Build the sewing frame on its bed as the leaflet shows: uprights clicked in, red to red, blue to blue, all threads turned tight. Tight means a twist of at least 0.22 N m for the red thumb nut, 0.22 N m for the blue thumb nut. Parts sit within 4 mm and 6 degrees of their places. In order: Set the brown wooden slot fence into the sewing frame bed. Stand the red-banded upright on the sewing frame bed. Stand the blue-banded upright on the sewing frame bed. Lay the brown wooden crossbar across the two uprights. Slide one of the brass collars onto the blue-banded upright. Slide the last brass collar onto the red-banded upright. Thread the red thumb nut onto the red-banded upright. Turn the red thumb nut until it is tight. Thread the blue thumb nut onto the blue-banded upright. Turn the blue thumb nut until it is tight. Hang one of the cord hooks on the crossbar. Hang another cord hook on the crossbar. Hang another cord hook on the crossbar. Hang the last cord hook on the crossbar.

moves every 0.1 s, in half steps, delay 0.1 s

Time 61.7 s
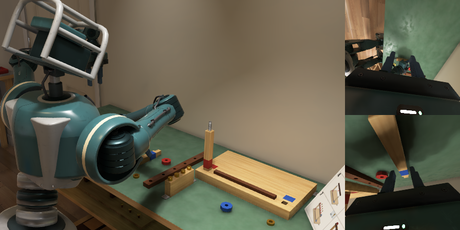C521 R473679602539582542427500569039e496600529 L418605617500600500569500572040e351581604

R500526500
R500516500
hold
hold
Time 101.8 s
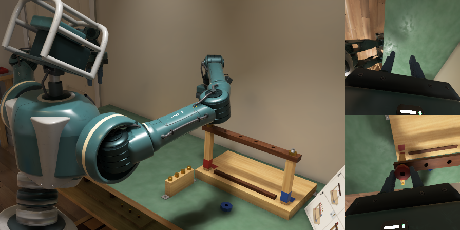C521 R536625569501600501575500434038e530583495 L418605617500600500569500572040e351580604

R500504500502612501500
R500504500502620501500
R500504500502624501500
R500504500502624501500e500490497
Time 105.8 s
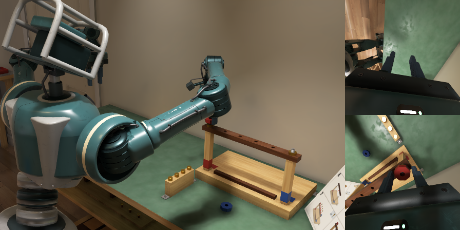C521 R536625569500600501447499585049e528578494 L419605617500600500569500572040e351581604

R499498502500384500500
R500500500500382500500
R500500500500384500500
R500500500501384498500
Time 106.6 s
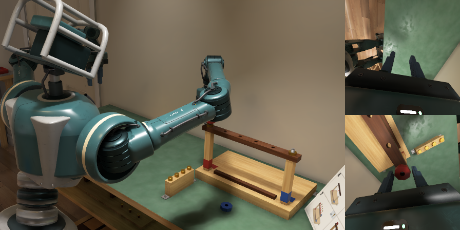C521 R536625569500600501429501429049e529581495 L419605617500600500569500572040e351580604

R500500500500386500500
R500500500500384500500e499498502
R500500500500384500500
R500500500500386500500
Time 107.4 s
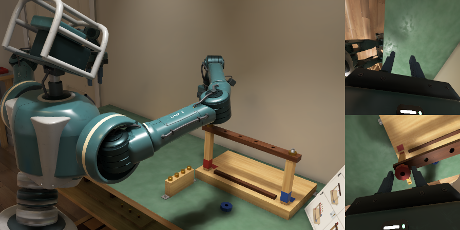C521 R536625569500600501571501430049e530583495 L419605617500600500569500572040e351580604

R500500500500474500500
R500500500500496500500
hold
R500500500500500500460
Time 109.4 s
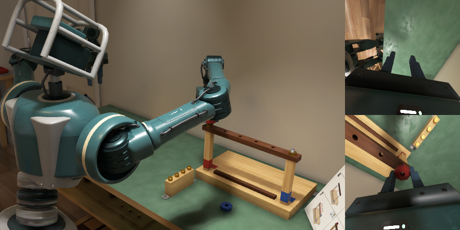C521 R536625569500600500400500497038e529580495 L419605617500600500569500572040e351581604

R499500502502616501500
R499500502502616501500
R502500501500616500500
R502500501500616500500
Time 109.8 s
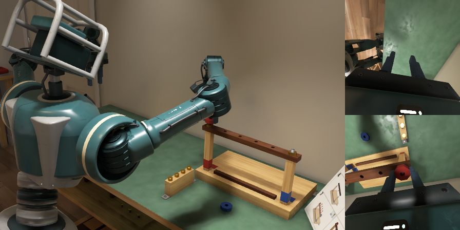C521 R536625569500600500439500580038e528578495 L419605617500600500569500572040e351580604

R500500500501616498500
R500500500501616498500
R502500501500616500500
R500500500500614500500
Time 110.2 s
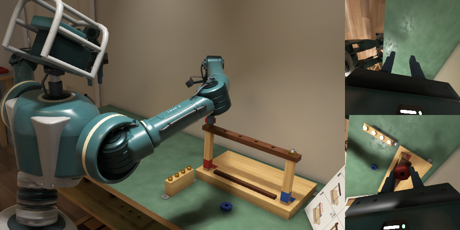C521 R536625569500600501519499598038e528576495 L419605617500600500569500572040e351580604

R500500500501616498500e495484496
R500500500500614500500
R500500500500616500500
R500500500500608500500
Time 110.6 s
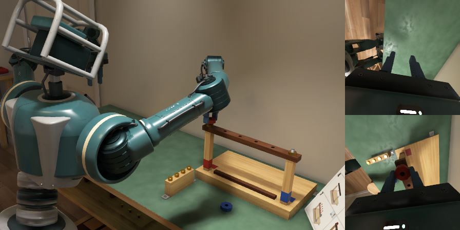C521 R536625569500600501580499559038e527574494 L419605617500600500569500572040e351581604

R500500500500568500500
R500500500500526500500
hold
hold
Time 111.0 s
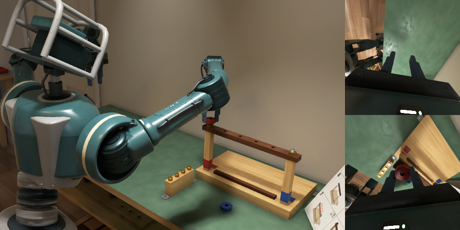C521 R536625569500600501597500522038e526573494 L419605617500600500569500572040e351581604

R500500500500500500511
R500500500500490500500
R500500500500452500500
R500500500500410500500
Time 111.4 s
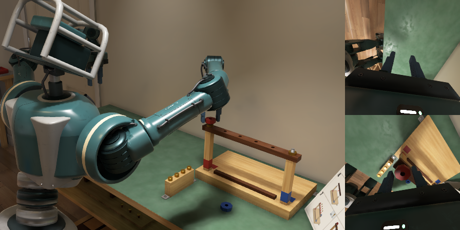C521 R536625569500600501596500529049e526573494 L419605617500600500569500572040e351580604

R500500500500390500500
R500500500500384500500
R500500500501384498500
R500500500501386498500e503504500
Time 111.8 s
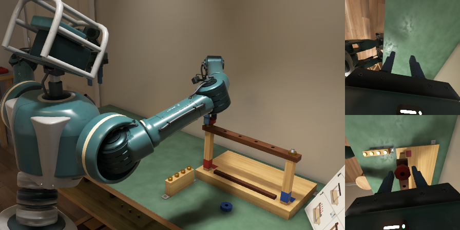C521 R536625569500600501547499588049e527575494 L419605617500600500569500572040e351580604

R500500500500384500500
R500500500500384500500
R500500500500384500500
R500500500501384498500
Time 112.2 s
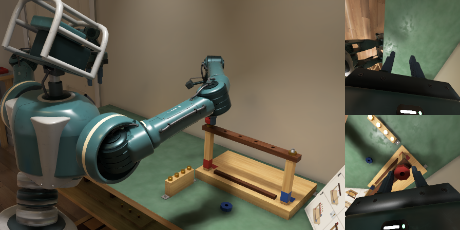C521 R536625569500600501464499593049e528577494 L419605617500600500569500572040e351581604

R500500500500384500500
R500500500498384499500
R500500500500386500500
R500500500500384500500
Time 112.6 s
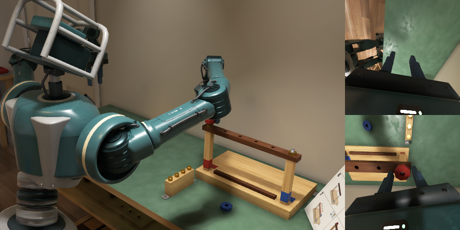C521 R536625569500600501407500536049e529579495 L419605617500600500569500572040e351581604

R500500500500384500500e500500500
R500500500500384500500
R500500500500386500500
R500500500500386500500
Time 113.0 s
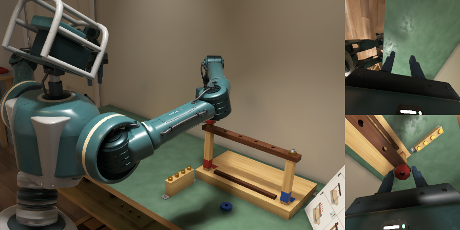C521 R536625569500600501411501454049e529580495 L419605617500600500569500572040e351580604

R502500501500384500500
R500500500500384500500
R500500500500384500500
R500500500500384500500
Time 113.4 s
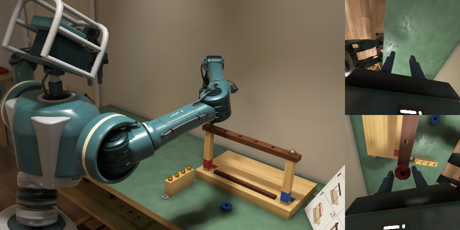C521 R536625569500600501476501403049e529582495 L419605617500600500569500572040e351580604

R500500500500384500500
R500500500500384500500
R500500500500384500500
R500500500500392500500e500498497
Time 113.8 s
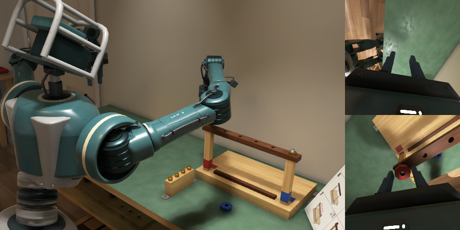C521 R536625569500600501557501418049e530584495 L419605617500600500569500572040e351580604

R500500500500432500500
R500500500500474500500
hold
hold
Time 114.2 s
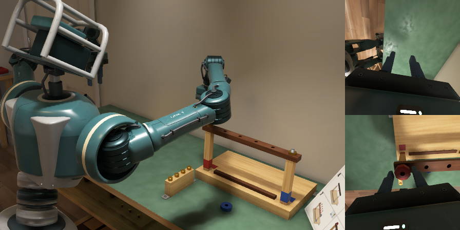C521 R536626569500600501585501447049e530583495 L419605617500600500569500572040e351580604

R500500500500502500460
R500500500500510500460
R500500500500548500460
R500500500500590500461
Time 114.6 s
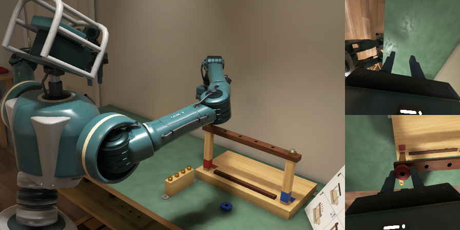C521 R536626569500600501581501442038e530583495 L419605617500600500569500572040e351580604

R500500500500612500500
R500500500500616500500
R500500500500616500500
R500500500500614500500
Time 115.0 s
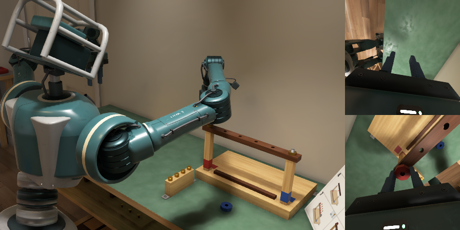C521 R536626569500600501505501400038e530583495 L419605617500600500569500572040e351580604

R500500500500618500500
R500500500500618500500
R500500500500616500500
R500500500500616500500e497488500
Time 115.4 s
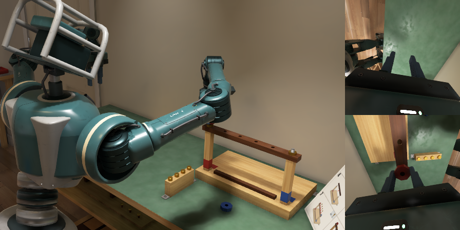C521 R536626569500600501428501431038e529582495 L419605617500600500569500572040e351580604

R500500500500616500500
R500500500500616500500
R500500500500614500500
R500500500502618501500
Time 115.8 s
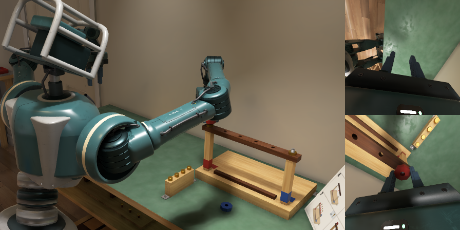C521 R536626569501600501400500507038e529580495 L419605617500600500569500572040e351580604

R499500502502618501500
R499500502500616500500
R500500500502616501500e497486500
R500500500502616501500
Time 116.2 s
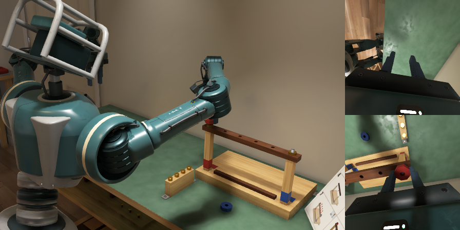C521 R536626569501600500431500573038e529579495 L419605617500600500569500572040e351580604

R500500500500616500500
R500500500500616500500
R500500500500616500500
R500500500500616500500
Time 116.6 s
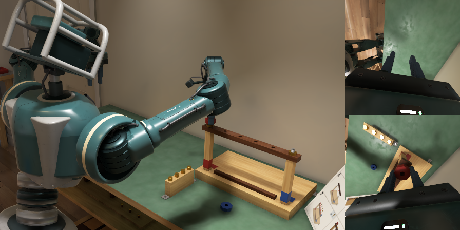C521 R536626569500600500509499600038e528576495 L419605617500600500569500572040e351580604

R500500500500616500500
R500500500500618500500
R500500500500618500500
R500500500500606500500
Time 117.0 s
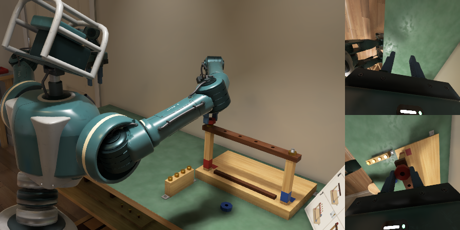C521 R536626569500600501581500559038e527575494 L419605617500600500569500572040e351580604

R500500500500568500500
R500500500500528500500
hold
hold
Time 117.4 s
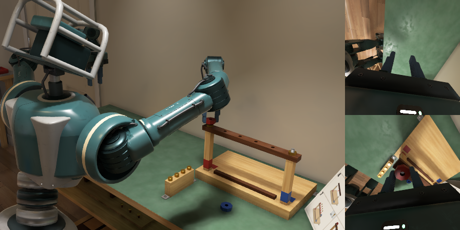C521 R536626569500600501598500522038e527574494 L419605617500600500569500572040e351580604

R500500500500498500511
R500500500500490500500
R500500500501452498500e500496497
R500500500501410498500
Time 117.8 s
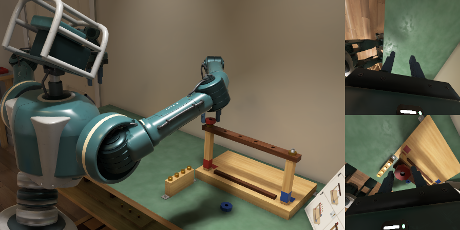C521 R536626569500600501596500529049e527574494 L419605617500600500569500572040e351580604

R500498500500390500500
R500500500500386500500
R502500501500384500500
R500502500498384499500
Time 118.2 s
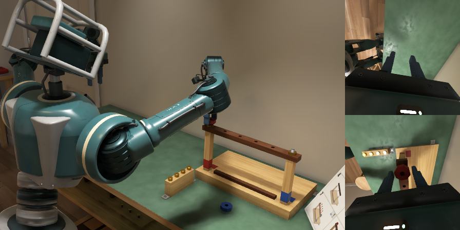C521 R536626569500600501538499593049e528576494 L419605617500600500569500572040e351580604

R500500500500384500500
R500500500500384500500
R500500500500384500500
R499500502500384500500
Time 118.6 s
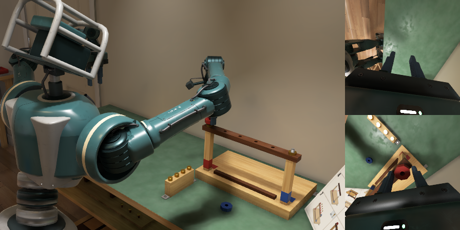C521 R536626569500600501465499594049e528578494 L419605617500600500569500572040e351580604

R500500500501384498500
R500500500501384498500e502502497
R501500498500382500500
R500500500500384500500
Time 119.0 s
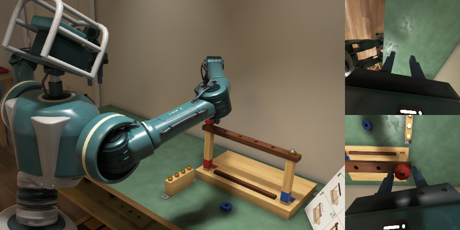C521 R536626569500600501407500536049e529579494 L419605617500600500569500572040e351580604

R500502500500386500500
R500500500500384500500
R500500500500386500500
R500500500500386500500
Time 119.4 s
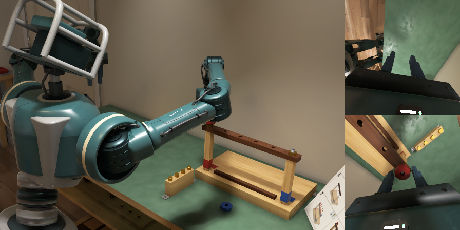C521 R536626569500600501411501454049e529581495 L419605617500600500569500572040e351580604

R500500500500384500500
R500500500501384498500
R500500500501384498500
R500500500500386500500e499498502
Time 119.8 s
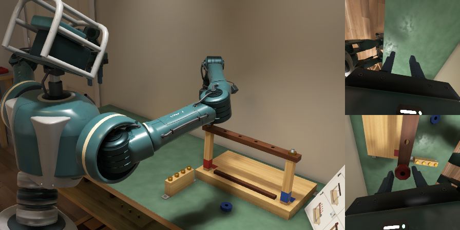C521 R536626569500600502476502403049e530583495 L419605617500600500569500572040e351580604

R500500500498386499500
R500498500498386499500
R500500500500382500500
R500502500500392500500
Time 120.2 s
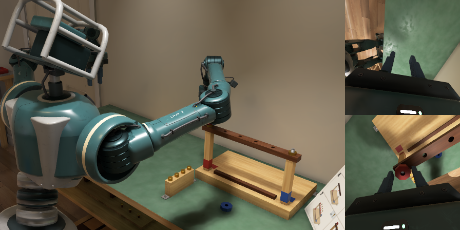C521 R536626569500600501565501424049e530583495 L418605617500600500569500572040e351581604

R500500500500432500500
R500500500500474500500
R500500500
hold
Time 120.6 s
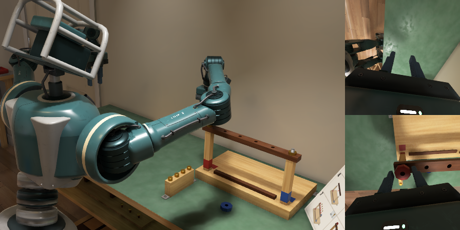C521 R536626569500600501585501447049e530584495 L419605617500600500569500572040e351581604

R500500500500500500460
R500500500500502500460
R500500500500510500460
R500500500500548500460
R500500500500590500500
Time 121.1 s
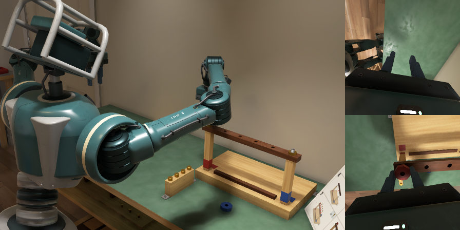C521 R536626569500600501581501441038e530584495 L419605617500600500569500572040e351581604

R500500500500610500500
R500500500500616500500
R500500500500616500500
R500500500500616500500e497486500
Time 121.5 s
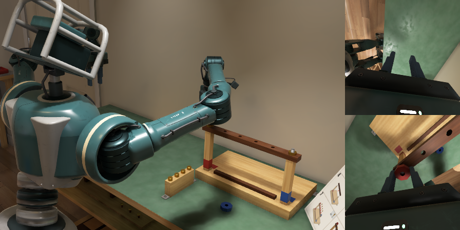C521 R536626569501600501515501401038e530583495 L419605617500600500569500572040e351581604

R500500500500616500500
R500500500500616500500
R499500502502616501500
R499500502502616501500
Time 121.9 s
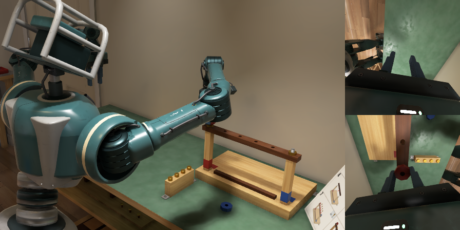C521 R536626569501600501444501417038e529581495 L419605617500600500569500572040e351580604

R499500502502616501500
R499500502502616501500
R499500502502616501500
R499500502502616501500
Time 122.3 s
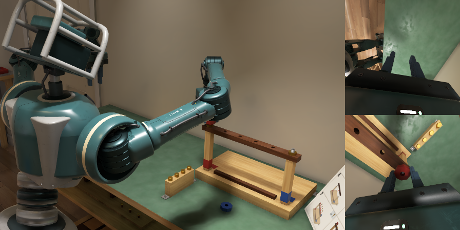C521 R536626569501600500401501486038e529580495 L419605617500600500569500572040e351580604

R499500502502616501500
R502500501502616501500
R502500501502616501500e497486498
R499500502503616500500
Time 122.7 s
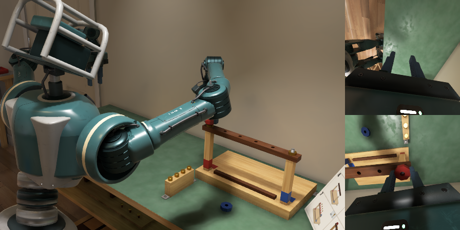C521 R536626569500600500424500565038e529579495 L419605617500600500569500572040e351580604

R499500502501616498500
R502500501502616501500
R502500501501616498500
R500500500501616498500
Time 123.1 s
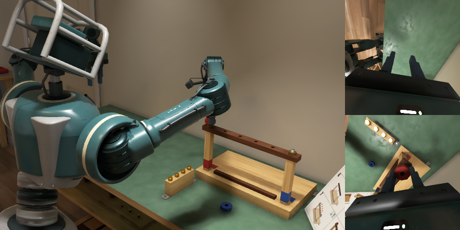C521 R536626569500600500509500600038e528576495 L419605617500600500569500572040e351581604

R500500500501616498500
R502500501501616498500
R500500500500616500500
R500500500500608500500
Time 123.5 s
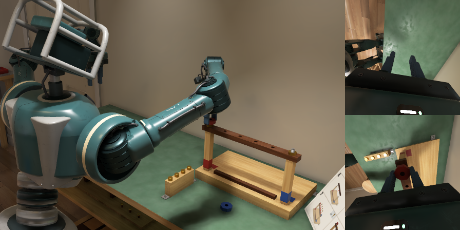C521 R536626569500600501573500568038e527575494 L419605617500600500569500572040e351581604

R500500500500568500500
R500500500500528500500
hold
hold
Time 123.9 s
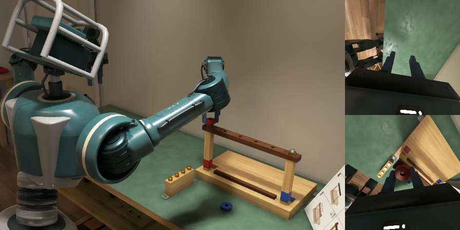C521 R536626569500600501597500522038e527574494 L419605617500600500569500572040e351581604

R500500500500498500511
R500500500500490500500
R500500500500450500500
R500500500501410498500
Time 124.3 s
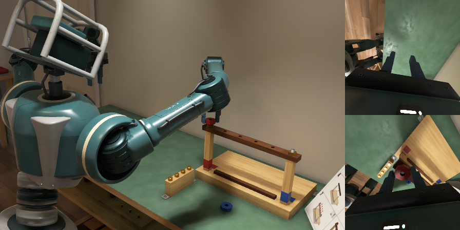C521 R536626569500600501597500525048e527574494 L419605617500600500569500572040e351581604

R500500500501388498500e503504500
R500500500498382499500
R500500500498380499500
R500502500500380500500
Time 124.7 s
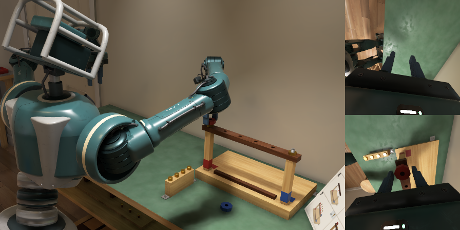C521 R536626569500600501555499583049e527575494 L419605617500600500569500572040e351581604

R501500498500382500500
R500500500500384500500
R500500500500382500500
R500500500500382500500
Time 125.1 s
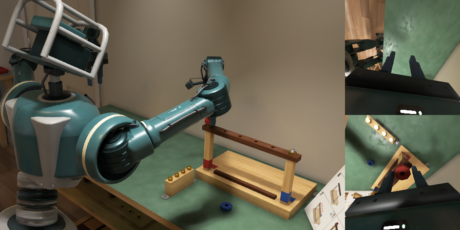C521 R536626569500600501473499596049e528578494 L419605617500600500569500572040e351581604

R500500500500384500500
R500500500500382500500
R502500501501384498500e501502498
R500500500501384498500
